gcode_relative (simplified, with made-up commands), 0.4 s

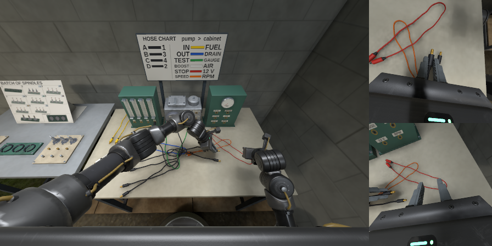R 453 -342 140, 62 -18 -76, -18 -98 8, 33. L 500 -176 71, -9 -57 -82, -99 16 1, 13. Base. Head 0 48. Camera 129 -2 718, 67 0 -74, 0 -100 0

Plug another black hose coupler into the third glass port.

T2 G91 G1 X18.8 Y59.1 Z43.1 A0.2 B-0.3 C15.0 S0.3
